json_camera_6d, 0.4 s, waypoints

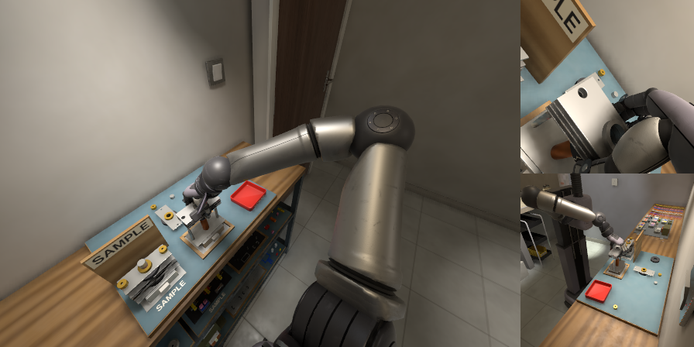R -175 105 539, 0 75 66, -86 -34 39, 50, tips 13 7 105, 18 69 105, 3 69 105, -10 63 102. Base. Camera 583, 0 -74 -67
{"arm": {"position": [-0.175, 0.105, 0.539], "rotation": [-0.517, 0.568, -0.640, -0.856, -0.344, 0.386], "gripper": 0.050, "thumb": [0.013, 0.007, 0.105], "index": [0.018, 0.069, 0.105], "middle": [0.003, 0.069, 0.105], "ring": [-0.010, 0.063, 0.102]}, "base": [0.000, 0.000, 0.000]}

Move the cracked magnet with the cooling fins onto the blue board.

{"arm": {"position": [-0.177, 0.060, 0.548], "rotation": [-0.798, 0.401, -0.450, -0.603, -0.527, 0.599], "gripper": 0.035, "thumb": [0.013, 0.022, 0.103], "index": [0.018, 0.061, 0.104], "middle": [0.003, 0.064, 0.104], "ring": [-0.010, 0.062, 0.101]}, "base": [-0.001, 0.000, 0.001]}
